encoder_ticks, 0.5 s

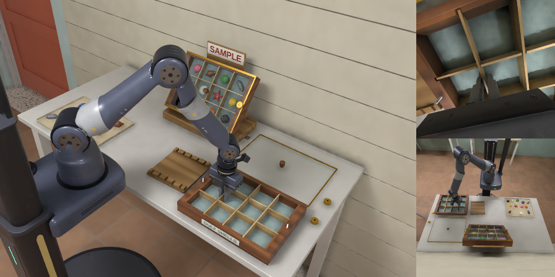R joints 49 59 84 0 37 -49, 373 -357 833, 0 0 -100, 1 -100 0, 12. Torso joints 575. Base. Camera -460 -880 1840, 64 47 -61, 61 -79 3
2602,2718,3004,2045,2471,1492,12,575,0,0,2048

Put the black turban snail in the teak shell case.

2598,2672,3023,2045,2499,1496,16,575,0,0,2048
